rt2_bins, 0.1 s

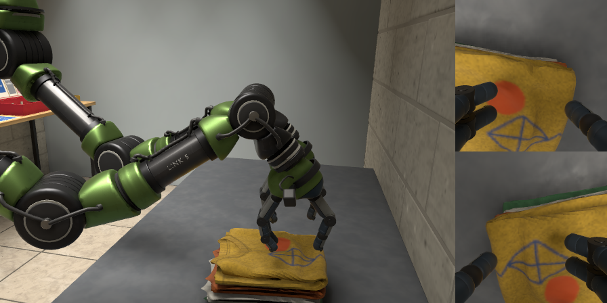R 755 -57 943, 6 3 -100, -100 7 -6, 60, tips 0 -39 145, 12 38 146, -12 38 146. L 754 63 943, 6 -3 -100, 100 7 6, 60, tips 0 39 145, 12 -38 146, -12 -38 146. Base. Camera 705 -676 1268, -11 96 -26, 99 12 1

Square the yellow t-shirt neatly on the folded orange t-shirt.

0 120 128 128 128 127 128 130 128 128 128 128 128 128 128 128 128 119 129 129 128 127 128 129 128 128 128 128 128 128 128 128 128 128 128 128
